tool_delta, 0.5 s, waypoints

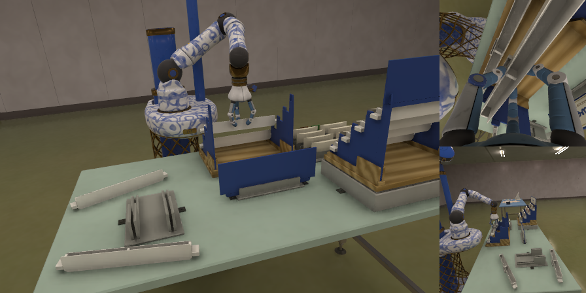R 60 347 1161, -2 100 7, 26 7 -96, 39, tips 0 -22 151, 26 16 148, -26 16 147. Base. Camera 492, -2 36 93, 100 7 0

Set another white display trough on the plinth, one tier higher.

R499506504501502500485t500517494i496489498m505488497 B500500500
